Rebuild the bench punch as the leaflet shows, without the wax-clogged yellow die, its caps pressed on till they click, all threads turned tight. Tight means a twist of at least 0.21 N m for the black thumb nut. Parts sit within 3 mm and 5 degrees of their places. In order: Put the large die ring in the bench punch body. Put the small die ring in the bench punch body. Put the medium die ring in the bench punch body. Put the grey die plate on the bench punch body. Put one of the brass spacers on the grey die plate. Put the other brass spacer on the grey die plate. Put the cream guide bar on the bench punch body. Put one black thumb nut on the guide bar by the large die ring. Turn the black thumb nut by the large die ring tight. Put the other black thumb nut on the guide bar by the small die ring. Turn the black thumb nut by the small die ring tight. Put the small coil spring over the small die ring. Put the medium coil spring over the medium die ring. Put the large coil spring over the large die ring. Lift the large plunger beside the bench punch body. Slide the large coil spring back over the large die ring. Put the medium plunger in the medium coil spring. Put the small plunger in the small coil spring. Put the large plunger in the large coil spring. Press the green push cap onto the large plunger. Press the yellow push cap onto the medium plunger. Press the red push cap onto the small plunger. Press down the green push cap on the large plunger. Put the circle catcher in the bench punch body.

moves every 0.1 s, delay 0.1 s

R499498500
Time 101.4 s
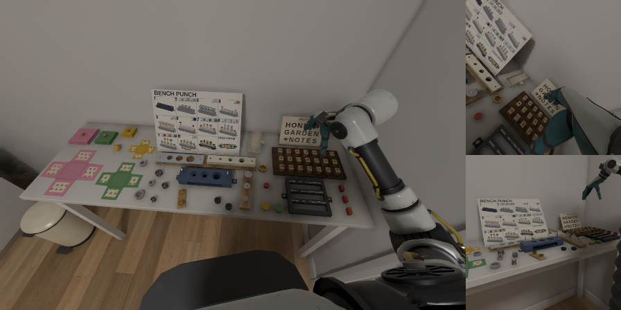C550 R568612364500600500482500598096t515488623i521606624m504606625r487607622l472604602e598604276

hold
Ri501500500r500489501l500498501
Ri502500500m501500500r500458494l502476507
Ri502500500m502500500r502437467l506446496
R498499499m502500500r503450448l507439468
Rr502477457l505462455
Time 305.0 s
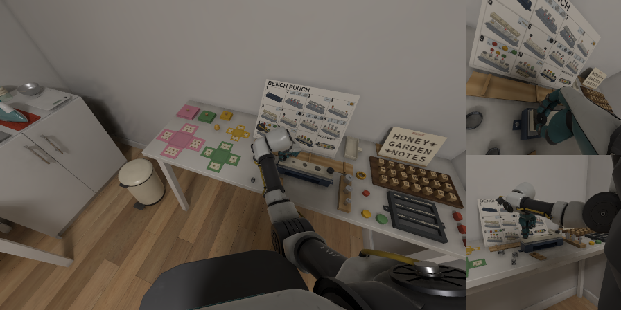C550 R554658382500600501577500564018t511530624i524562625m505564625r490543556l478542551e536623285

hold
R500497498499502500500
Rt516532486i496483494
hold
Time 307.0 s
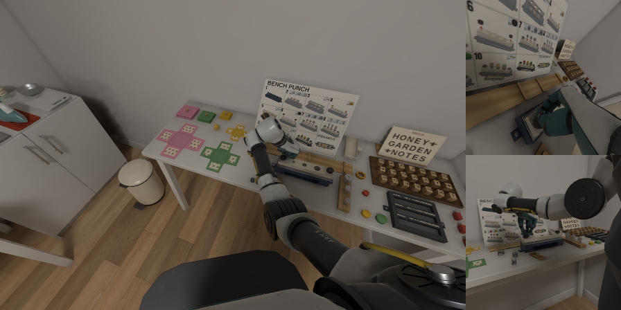C550 R555657382501600501598499519000t527554616i522558625m505558624r490543556l478542551e531616295

Rt489469508i501512500m501513501r500498506l500499506
Rt488467508m501513501l500499504
Rt489468506i501507501m501508502r500500502
Rt490473503m500502500r500500502l500500502
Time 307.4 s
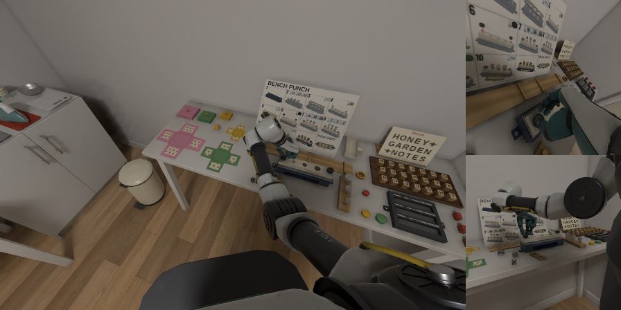C550 R554656382501600501598499519016t520538621i523568625m506569625r490540562l478540556e531615296

Rt495487501m500499500r500500502
Rt501503500r500500502
Rt503508500r500500502l500500501
Rt503507500
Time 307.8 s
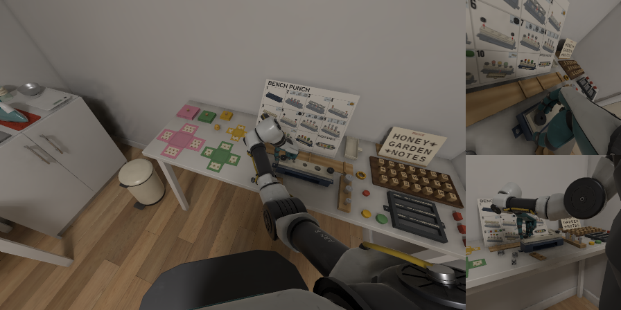C550 R554658382500600500598500520040t512515624i524571626m506571625r490540564l478540558e531616296

Rl501499502
Rt501502500
Rl501499501
hold
hold
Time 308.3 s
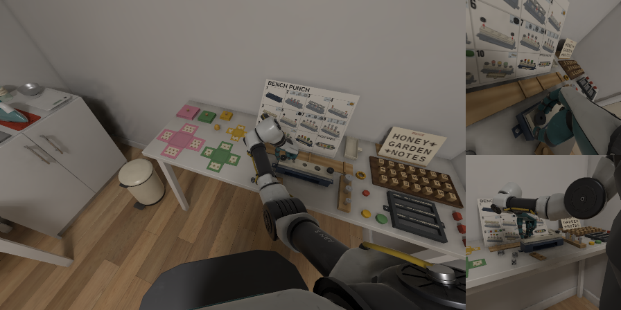C550 R554658382500600500598500520033t515523624i524571626m506571625r490540566l479539560e531616296

R500499500
hold
hold
R499498499
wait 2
R499498499500492500500
R499498499500480500500
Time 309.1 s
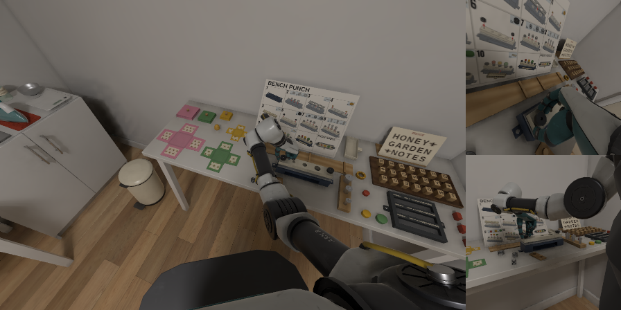C550 R554658382500600500598500520033t515523624i524571626m506571625r490540566l479539560e531615296

R500499498500467500500
R500499498500459500500
R500498498501455500500
R499498499501453500500
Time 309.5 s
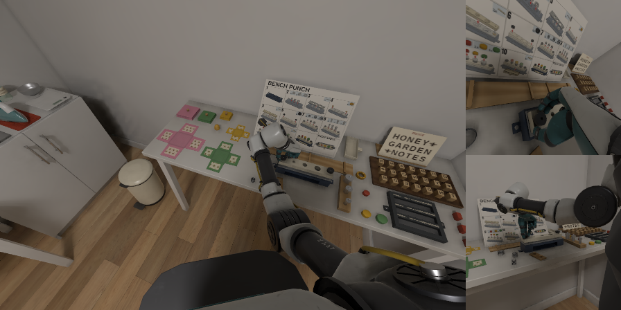C550 R554658382500600499585501553033t515523624i524571626m506571625r490540566l479539560e535621289

R499498499501457500500
R499498500500462500500
R499498500500475500500
R499498499501487500500
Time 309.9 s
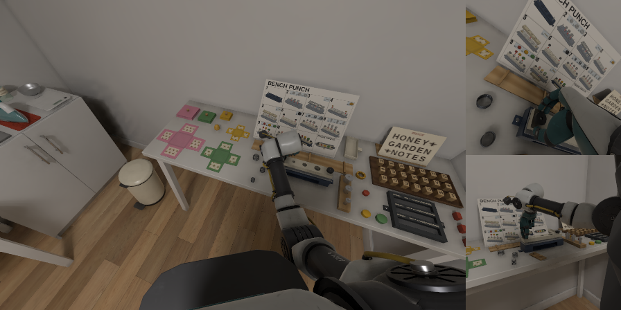C550 R554658382500600500544500590033t515523624i524571626m506571625r490540566l479539560e543626281

hold
Rt500503500i500497500m500498500
Rt500505500i500494500m500495500
Rt500505500
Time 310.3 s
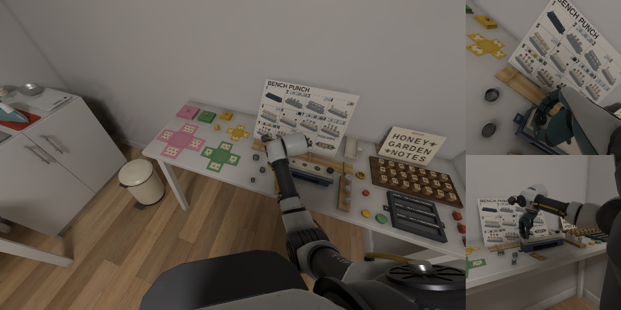C550 R554658382500600500533500594032t515523624i524570626m506570625r490540566l479539560e546626280

Rt500505500i500494500m500495500
Rt500505500i500494500m500495500
Rt500502500i499498500m500499500
Rt501515495i498493497m500494497r500500499l500500498
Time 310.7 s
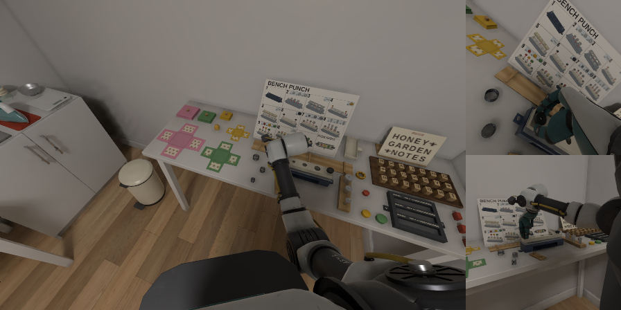C550 R554658382500600501534500594022t515527625i525564626m506565626r490540566l479539560e546626280

Rt503527490i497487495m499489495r500500497
Rt504534485i497483493m499485493l501500497
Rt503532487r500500497
Rt503532486i498482493m500485493r500500497l501501497
R500498500500501500500r500500497
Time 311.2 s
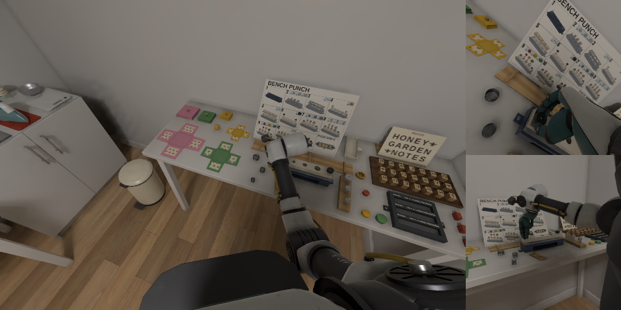C550 R554658382500600500534500594019t515530624i523563625m506564625r490540563l479539557e546626280

Rr500500497l500500498
R500497500500506500500i497483494m499485494r500500497l500500498
R499497500500512500500
R499498500500517500500r500501498l500501498
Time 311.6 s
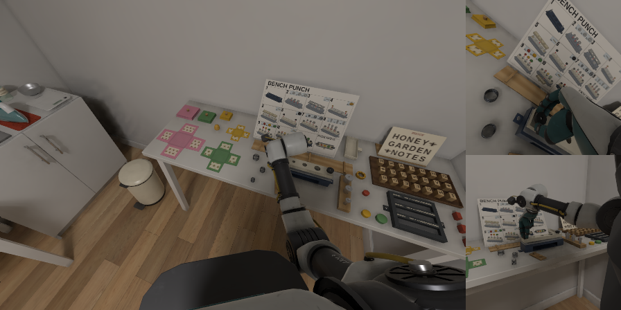C550 R554658382500600500536500593018t515530624i525563625m507564624r491540559l479540554e545626280

R500498499500519499500
R500498499500520499500
R500498499500520500500t508533486r499501499l500501499
R501497499500515500500
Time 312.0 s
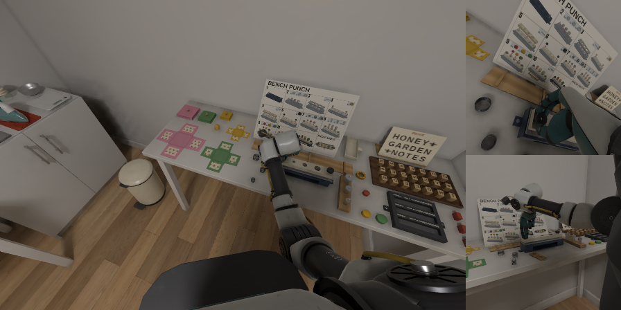C550 R554658382500600500556500583018t511530624i525561625m506564625r491541557l479541552e541625282

hold
Rt513533486m499483492r500501499
hold
R501498498500501500500
Rt514533486r500501499
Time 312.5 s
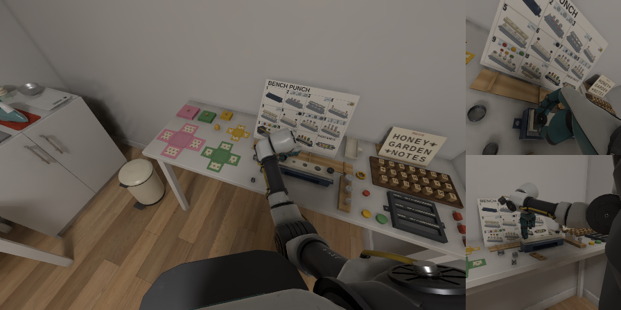C550 R554658382500600501567500575017t509530624i525560625m507564625r490542556l478542551e539624284

hold
R500498498499503499500
R501498498499509500500t515533486
R501498499500515500500
R501498498500518500500t516534485i495485494
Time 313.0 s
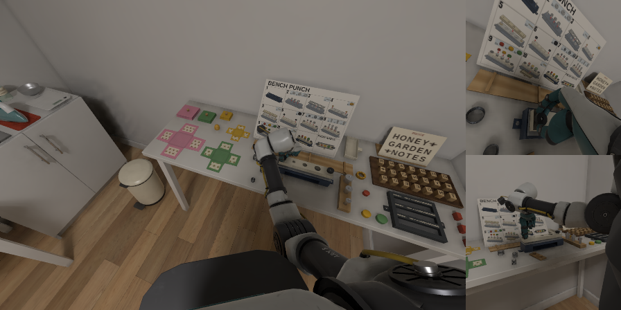C550 R554658382500600500571500570018t510530624i526560625m508565625r490543556l478542551e538624284

R500498498500519499500
R501498498499519499500t519534485m498482491
R501498497499518500500
R502497497499512500500t522534485m497481491
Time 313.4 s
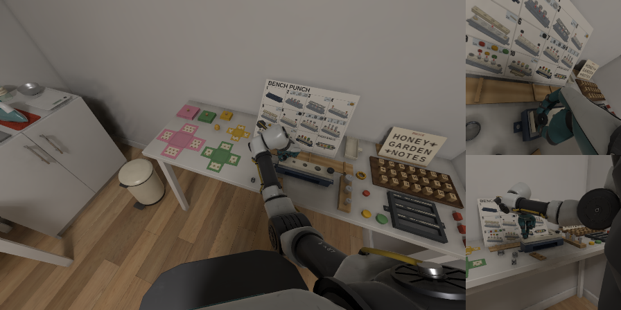C550 R554658382500600501585500553018t512530624i524559625m508566625r490543556l478542551e535621288

Rt508531486i497486495m497478490
Rt492513494m499483493
R496498493500501500500t491510496i499486495
Rt491511495m500489495
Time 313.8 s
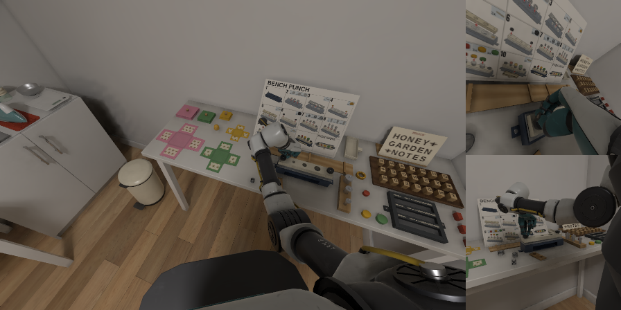C550 R555658382500600501588500547000t528552617i522557624m506557623r490543556l478542551e533620289

Rt492511495i498483494m499488495
Rt494511494m499487494
Rt495505498i497487495m499491496r500500501l500500501
Rt492490504i499499498m499501499r500499504l500500503
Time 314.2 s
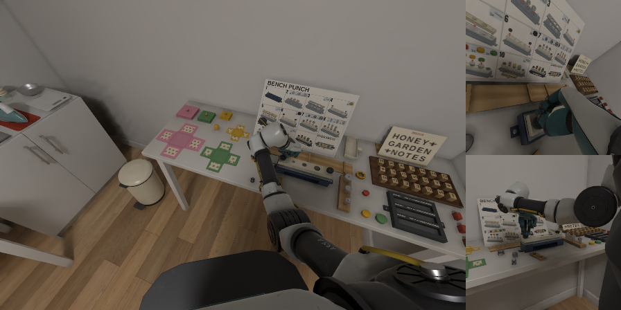C550 R555657382501600501589499546000t527552617i524558626m507557624r490543556l478542551e533620290

Rt489474507i500510500m500511501r500498508l501498506
Rt488470507i501512500m500513501r500499505l500498504
Rt487464508m500512502l500499502
Rt490468505m500505501r500500502l500500502
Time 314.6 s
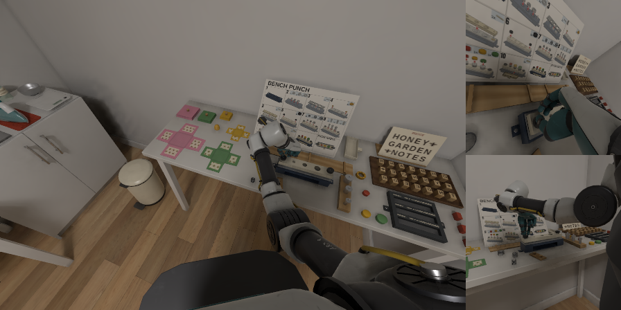C550 R554656383501600502589499546014t519539621i524568625m506568625r490541562l478540556e533620291

Rt491472503
Rt495482501
Rt502504500r500500502l500500501
Rt504511500
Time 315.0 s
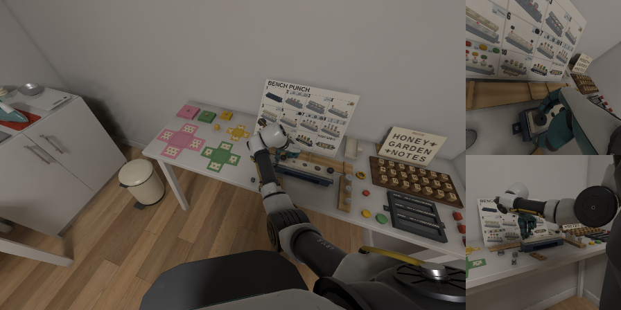C550 R554658382500600500589500546046t510510624i524571625m506571626r490541564l478540558e533620290

Rt504511500r500499501
Rr500499501l501499501
hold
hold
R500498499
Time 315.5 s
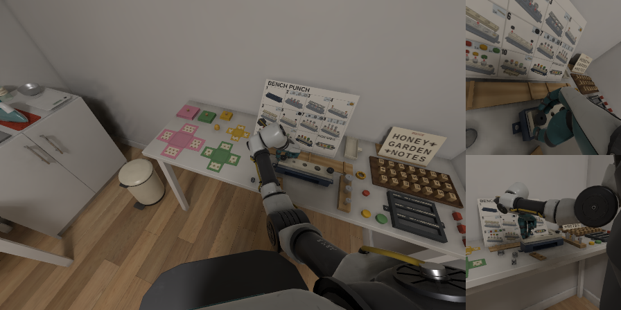C550 R554658382500600500589500546034t515522624i524571625m506571626r490540566l479539560e533620290

hold
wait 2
R499498499500488500500
R499498499500476500500
R500498499500462500500
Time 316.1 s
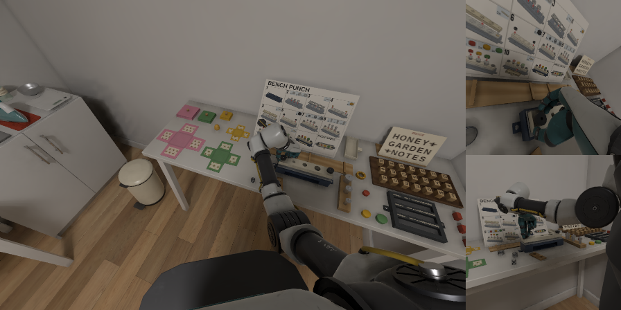C550 R554658382500600500585500553034t515522624i524571625m506571626r490540566l479539560e534621289

R500498499500456500500
R500498499501457500500
R499498499501464500500
R498498499501478500500
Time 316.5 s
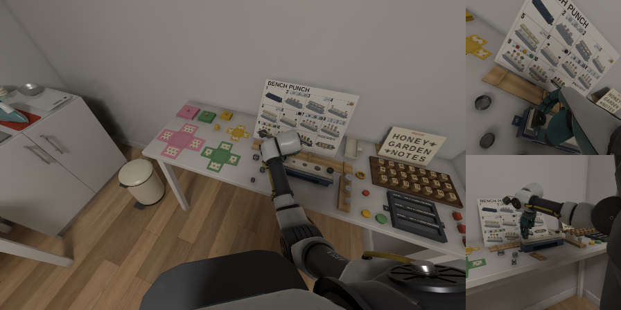C550 R554658382500600500546500589034t515522624i524571625m506571626r490540566l479539560e542625282

hold
hold
Rt500505500i500495500m500494500
R500498499
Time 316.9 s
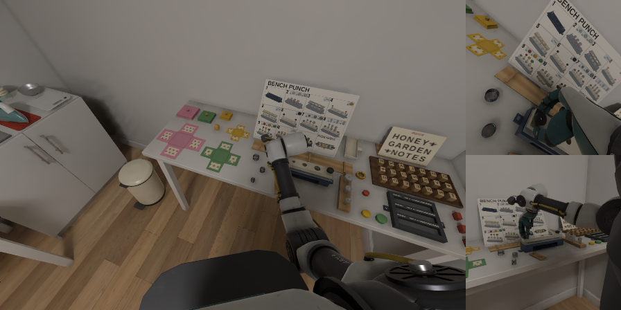C550 R554658382500600500533500594033t515522624i524571625m506571626r490540566l479539560e545626280

Rt500505500i500495500m500494500
Rt500505500i500495500m500494500
Rt500500499i500495500m500494500
Ri500497500m500499499
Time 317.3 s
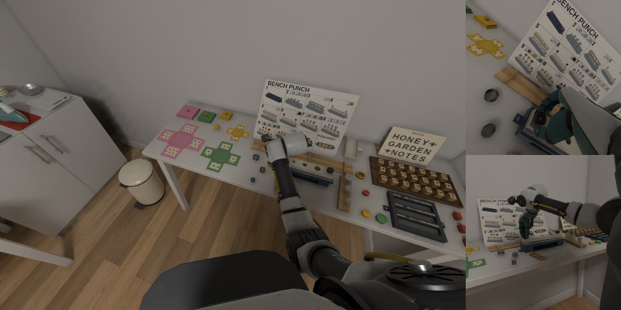C550 R554658382500600500534500594022t515527625i524564626m506565626r490540566l479539560e546626280

Rt501514496i499495498m500494496r500500499l500500499
Rt502527492i498490496m499488494r500500497l500500497
Rt504535486i497485494m499484493
Rr500500497l501500497
R500498500500501500500t503532487i498484494m499484493r500500497l501501497
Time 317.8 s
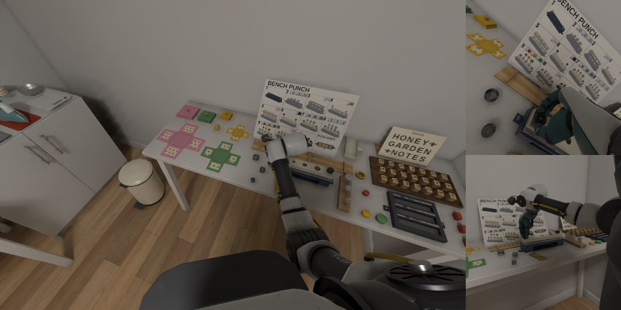C550 R554658382500600500534500594019t515529624i524563625m506563625r490540564l479539557e546626280

Ri498484494r500500497
R500498500500502500500t503529489i498486495m500486494r500500497l500500498
R499498499500507500500t503531488i497486495m500486494r500500497l500500498
R499498499500514500500t503533486i497485494m500485493l500500498
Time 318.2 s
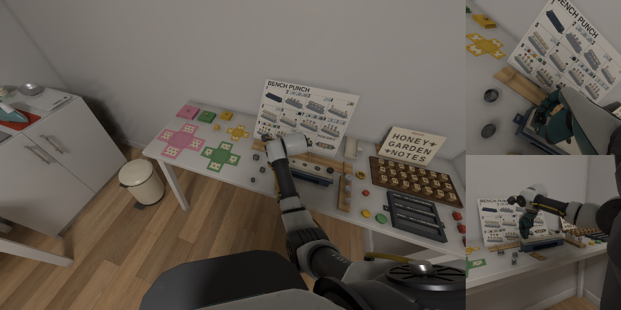C550 R554658382500600500535500594018t515529624i524563625m506563625r491540560l479540554e545626280

R499498499500519500500r500501498l500501498
R500498499500520500500
R500498499500520500500
R500498499500518499500t509532487i497486495m499483492r499501499l500501499
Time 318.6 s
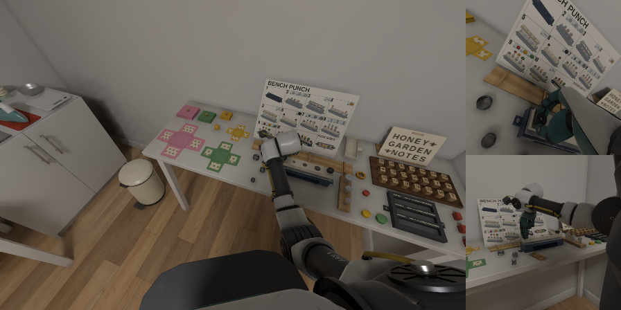C550 R554658382499600500554500584018t511530624i524562624m507564625r491540558l479540552e541625282

R501498499500513499500
R501498498
Rt513532487m498482492r500501499l500501500
hold
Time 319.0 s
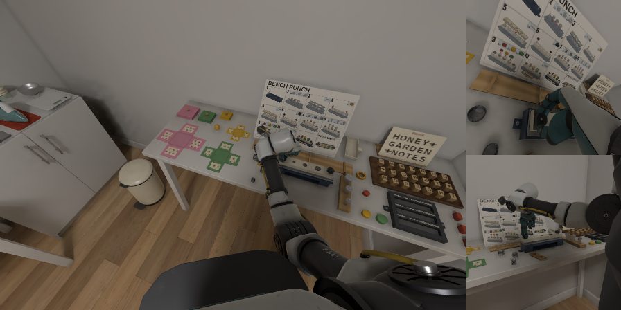C550 R554658382500600500567500574018t508530623i524561624m507564625r490541557l478541551e538624284

Rt515533486r500502499
R501498498500504500500
R501498498500511500500
R501498498499517500500
R501498498499520500500t516533486
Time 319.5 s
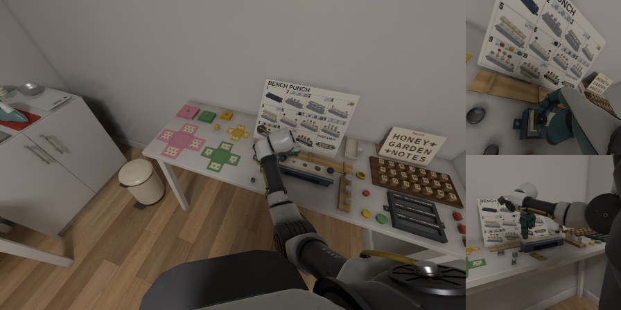C550 R554658382500600501571500571018t509530624i524561624m506564625r490543556l478542551e538624285

R501498498499521499500
R500498498500521499500t519533486i496486495
R499498500500517500500i496484494m500486493
R498498500500510500500
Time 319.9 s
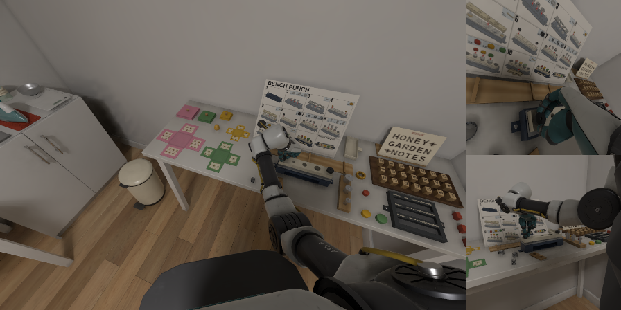C550 R554658382500600500586500551016t508530623i525562625m505561625r490543556l478542551e534621289

Rt520533485
R498498500
hold
Rt515526490i497487495m499490495
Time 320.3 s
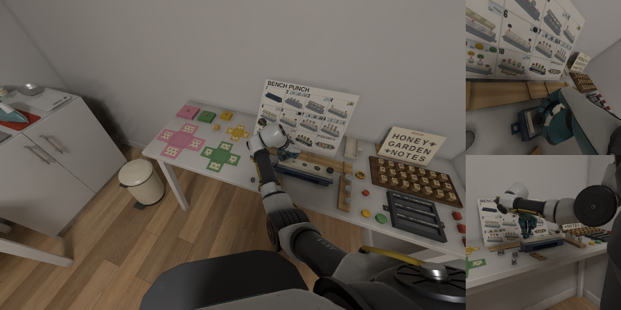C550 R554658382501600500590500544017t508530623i524563625m506561624r490543556l478542551e533620291

Rt505509499i499495499m500499500
Rt498498500i501500500m500504501
Rt498496500i501502500m501506501
Rt500495500i500504500m501506501
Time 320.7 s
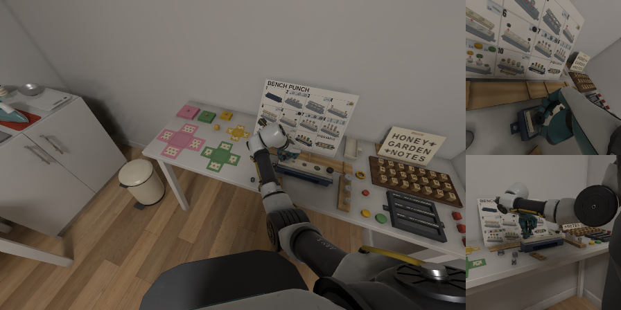C550 R555658382501600500590500543018t508530624i524564626m506561624r490543556l478542551e533620291

Rt505492501i500508500m501509501r500498504l501498503
Rt507494501i500505500r500499503l500499503
Rt505497501i500502500m500504500r500498507l500499504
Rt503500500r500500504l500499502
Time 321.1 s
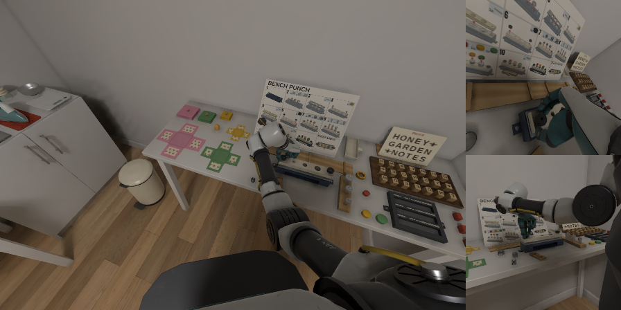C550 R554658382500600500590500543034t512522624i524571625m507570625r490542559l478541553e533620291

Rt501501500r500500504l501498504
Rt501501500r500500502
Rt501501500r500500502l501499503
Rl500500502
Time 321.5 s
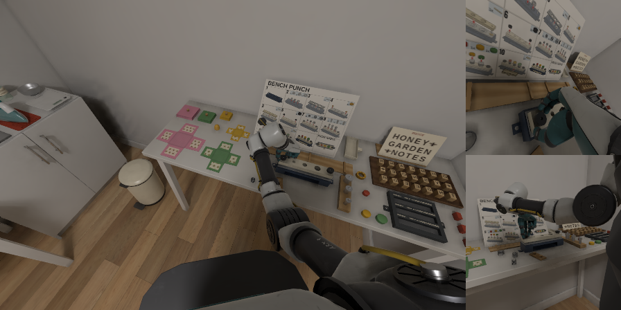C550 R554658382500600500590500543034t514522624i524571625m507571625r490541564l479539557e533620291

Rr500499501
R499498499500494500500r500499501
R499498499500483500500
R500498498500476500500
R500498498501478500500
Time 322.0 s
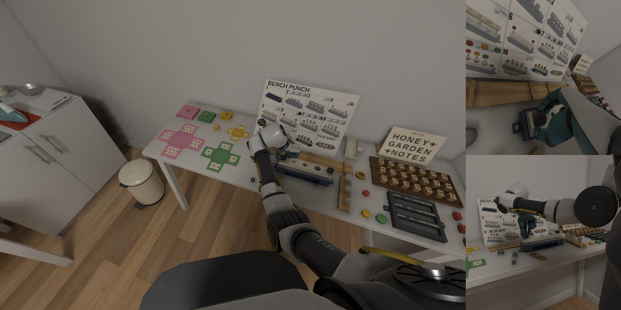C550 R554658382500600499586500551033t515523624i524571625m507571625r490540566l479539559e534621289

R499498499501479500500
R499498500500475500500
R499498500500477500500
R500498499500486500500
